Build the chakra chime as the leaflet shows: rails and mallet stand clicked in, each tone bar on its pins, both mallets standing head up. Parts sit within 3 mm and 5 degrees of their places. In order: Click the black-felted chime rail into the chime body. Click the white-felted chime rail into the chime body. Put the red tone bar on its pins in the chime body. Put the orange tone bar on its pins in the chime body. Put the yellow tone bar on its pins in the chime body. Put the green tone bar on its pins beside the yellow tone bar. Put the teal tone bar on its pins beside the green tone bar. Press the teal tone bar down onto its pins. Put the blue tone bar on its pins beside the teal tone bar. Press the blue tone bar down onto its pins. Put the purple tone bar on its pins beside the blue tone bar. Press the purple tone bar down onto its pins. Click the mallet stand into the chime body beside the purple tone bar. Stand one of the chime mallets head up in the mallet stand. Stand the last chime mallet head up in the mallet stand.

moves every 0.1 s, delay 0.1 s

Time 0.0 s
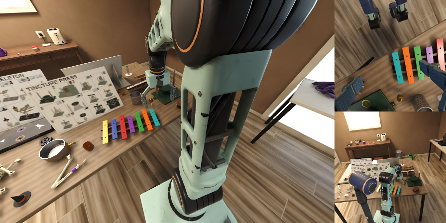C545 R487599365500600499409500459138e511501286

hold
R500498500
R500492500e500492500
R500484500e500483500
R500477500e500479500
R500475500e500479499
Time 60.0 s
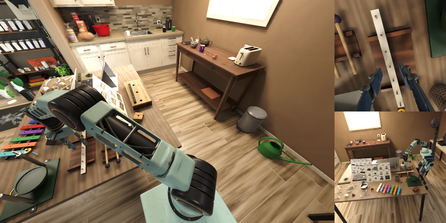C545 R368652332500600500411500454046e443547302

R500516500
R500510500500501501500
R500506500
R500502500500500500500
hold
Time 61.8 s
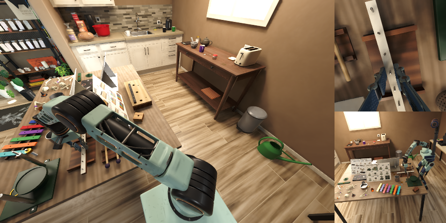C545 R368660332500600500411500455021e441551303

R501490500500498500500
R505480499500494500500
R509471498500489500500
R517466496500483500500
R525464495500478499500
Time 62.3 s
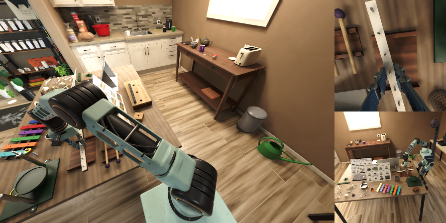C545 R372648331499600500420499440021e447541302

R534467493500476499500
R539472491499474499500
R544478490499473499500
R546482490500473499500
R548485489500473499500
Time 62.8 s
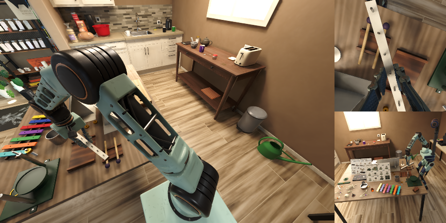C545 R391635327499600500453499412021e462524301

R547487489499474498500
R543490491499477498500
R537493492499480499500
R526495494500486499500
R516497496500491499500
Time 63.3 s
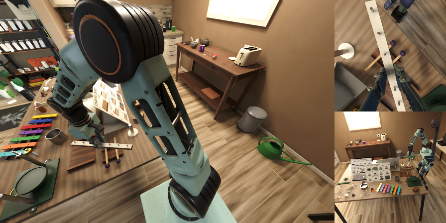C545 R414629322499600500495500400021e482510297

R507499498
R502500500
hold
hold
hold
B499497498
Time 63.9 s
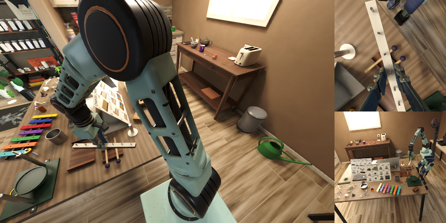C545 R417629321500600499501499400021e485509296

B498491495
B496485492
B495480490
B493475487
B492470484
